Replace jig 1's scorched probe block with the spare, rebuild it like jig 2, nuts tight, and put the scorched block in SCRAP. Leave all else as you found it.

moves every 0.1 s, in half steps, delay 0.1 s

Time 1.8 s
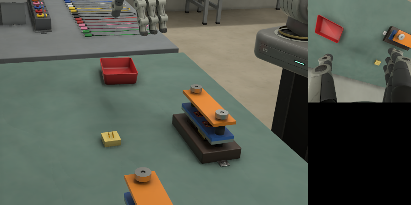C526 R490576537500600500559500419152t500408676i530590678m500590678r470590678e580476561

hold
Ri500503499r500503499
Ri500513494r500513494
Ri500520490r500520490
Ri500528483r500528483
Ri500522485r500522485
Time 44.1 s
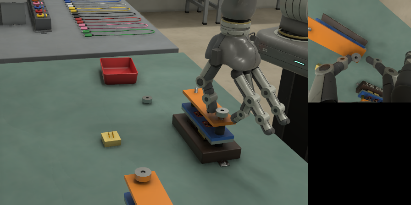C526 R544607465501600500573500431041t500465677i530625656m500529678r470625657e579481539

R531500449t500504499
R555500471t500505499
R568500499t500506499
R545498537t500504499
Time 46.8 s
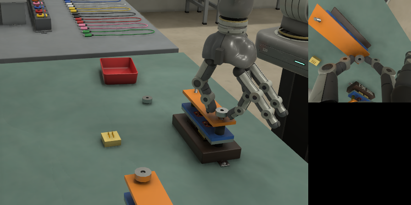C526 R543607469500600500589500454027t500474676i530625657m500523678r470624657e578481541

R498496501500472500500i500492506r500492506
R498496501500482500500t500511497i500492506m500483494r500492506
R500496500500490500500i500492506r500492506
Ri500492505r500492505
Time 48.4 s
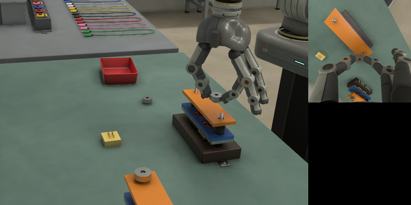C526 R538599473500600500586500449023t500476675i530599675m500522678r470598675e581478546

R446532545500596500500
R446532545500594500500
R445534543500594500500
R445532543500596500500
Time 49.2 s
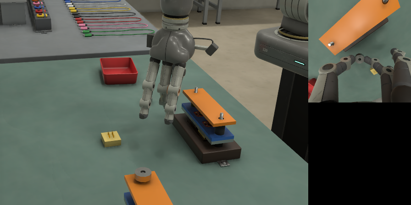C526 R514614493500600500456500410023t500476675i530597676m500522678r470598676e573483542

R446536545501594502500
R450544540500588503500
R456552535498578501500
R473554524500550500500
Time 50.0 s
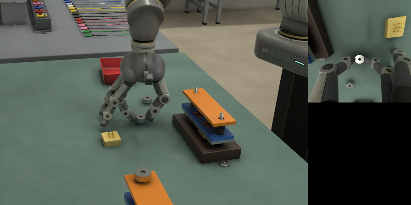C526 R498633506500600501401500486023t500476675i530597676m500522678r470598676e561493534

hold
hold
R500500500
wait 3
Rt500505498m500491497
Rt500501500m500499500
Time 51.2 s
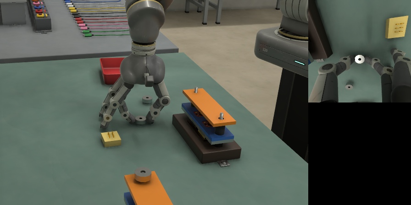C526 R497634506500600500401500485027t500473676i530597676m500524678r470598676e560494534

Ri500516491r500516491
R500500500i500521487r500516490
Ri500517488r500512492
Ri500512490m500501500
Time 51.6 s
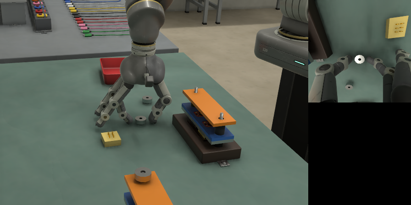C526 R497634506500600500401500485042t500467676i530611668m500531678r470612668e560494534

R500494500i500507493r500506495
R500482500i500505496r500505496
R500466500500498500500r500505496
R502450499500494500500r500506495
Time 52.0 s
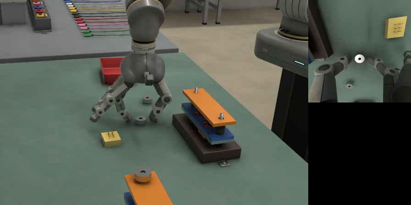C526 R497632505500600500401500486043t500466676i530623658m500532678r470616665e561493535

R511438495500478500500r500505496
R522432490500452500500r500505496
R530438487500434500500r500504496
R531454485502426499500
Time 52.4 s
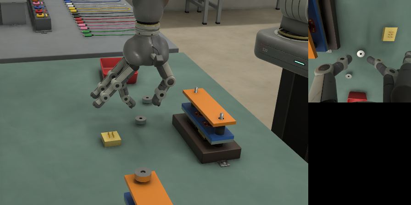C526 R500619504499600500406499466043t500466676i530624657m500532678r470622660e568487540

R531468485502424499500r500503497
R531476485500426497500r500505496
R533478484500426497500
R533482484500424500500r500503497
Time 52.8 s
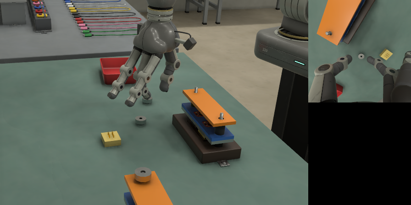C526 R507610501500600500440500420043t500466676i530624657m500532678r470622660e573482545

R532486483500424500500
R531488485500426500500
R530490487500432500500
R525492487502442499500
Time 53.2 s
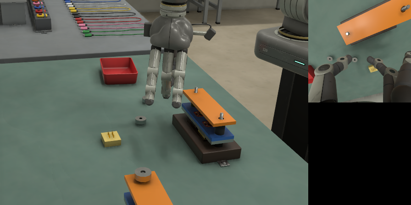C526 R514607497499600500495500400043t500466676i530624657m500532678r470625657e576479548

R518496490502460499500
R507498495499484498500
hold
R498500501500500500500
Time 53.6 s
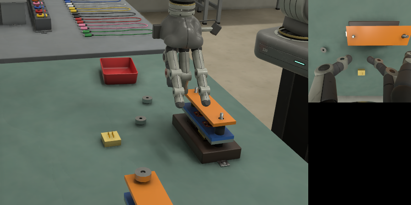C526 R518606495500600500526500403043t500466676i530624657m500532678r470625657e577479550

hold
R500500500
Rt500497502i500499501m500503501r500498502
Rt500483505i500491507m500517504r500490508
Rt500462505i500480514m500532504r500479515
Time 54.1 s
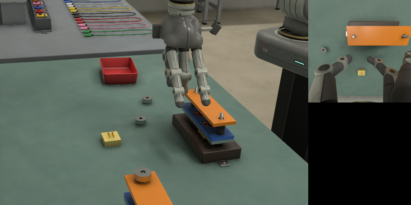C526 R518606495500600500526500403044t500465676i530624657m500533678r470625657e577479549

Rt500450500i500475516m500548500r500472517
Rt500459497i500475514m500543496r500475514
Rt500476496
Rt500486496
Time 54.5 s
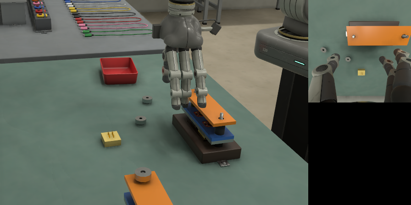C526 R518606495500600500526500403135t500421680i530600674m500579681r470598675e577479549

Rt500493497
hold
R506496498500486500500t500506499i500491500m500492500r500491500
R519490492500458500500t500510499i500487500m500488500r500488500
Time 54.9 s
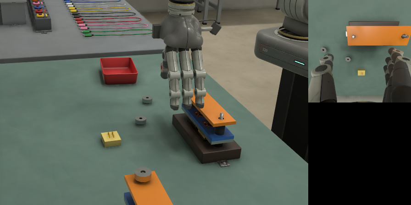C526 R518606495500600500526500403152t500409677i530591678m500590678r470591678e577479549

R530486487499434498500t500511500m500489500r500489500
R536490482499416498500t500509499i500490499m500490499r500490499
R538498481499408498500t500507500i500489500m500489500r500489500
R540500480499406498500t500507500i500488500m500489500r500489500
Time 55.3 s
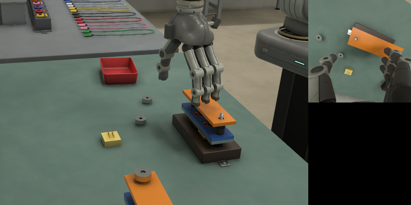C526 R524603493500600499567499426133t500420676i530577678m500576678r470577678e579477552

R540502480499408498500t500507500i500488500m500488500r500488500
R541506481500408500500t500507499i500488500m500489500r500489500
R539522483500412500500t500507499i500488500m500489500r500489500
R535542483500422497500t500508499i500488500m500488500r500488500
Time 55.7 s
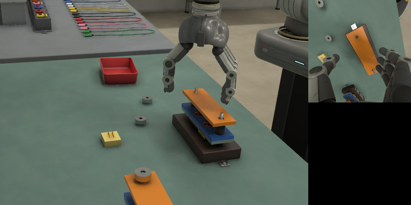C526 R533604488501600500599499489110t500428676i530562678m500562678r470562678e580477553

R522556487500444497500t500509500i500488500m500488500r500488500
R510562493t500510500i500495500m500489500r500489500
R503554500500496500500t500511500i500495500m500495500r500495500
R498538501t500511500i500496500m500497500r500496500
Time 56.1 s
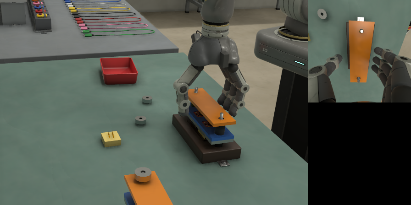C526 R538616486502600501595497531088t500437676i530549678m500549678r470549678e573481549

R500524500t500511500
R500520500t500499500i500499500r500499500
R501516502t500502500i500497500m500497500r500497500
Rt500503500i500499500m500499500r500499500
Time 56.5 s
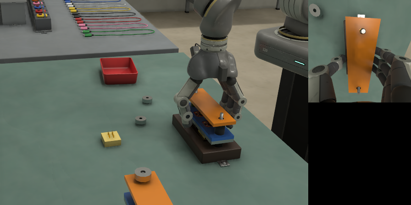C526 R538623486502600501595497531075t500448676i530546678m500546678r470546678e569483547

Rt500505500
Rt500505500
Rt500503500i500499500m500499500r500499500
R500502500t500503500i500497500m500497500r500496500
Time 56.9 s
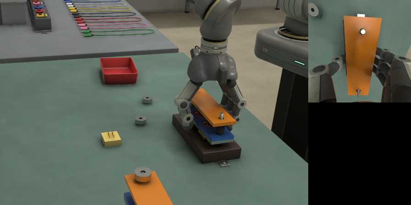C526 R538623486502600501595498531071t500451676i530545678m500545678r470544678e569484546

Rt500505500i500495500m500495500r500495500
R500504500t500505500i500495500m500495500r500495500
Rt500505500i500495500m500495500r500495500
R500504500t500505500i500495500m500495500r500495500
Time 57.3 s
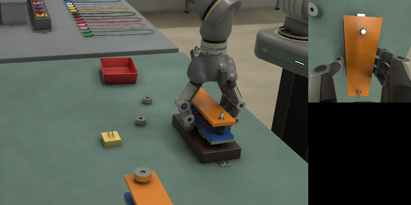C526 R538624486502600501595498531062t500455676i530540678m500540678r470540678e568484546

Rt500505500i500495500m500495500r500495500
Rt500505500i500495500m500494500r500494500
Rt500505500i500495500m500494500r500500499
R497498500t500508498i500496499m500496499r500496499
R497496500t500520494i500490497m500490497r500489497
